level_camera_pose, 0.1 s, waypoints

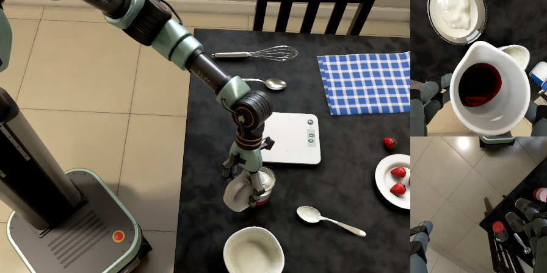R -252 780 -170, 0 100 0, 74 0 67, 126, tips 0 -75 146, 12 74 147, -12 74 147. L 94 1014 382, -5 89 -45, 56 -34 -75, 65, tips 0 42 146, 12 -40 147, -12 -40 147. Camera 1182, 0 89 46, 100 0 0
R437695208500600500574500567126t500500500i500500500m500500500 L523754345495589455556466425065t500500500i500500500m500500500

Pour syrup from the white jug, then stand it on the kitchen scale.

L524756346489585449558464427050t500475495i500520497m500521497
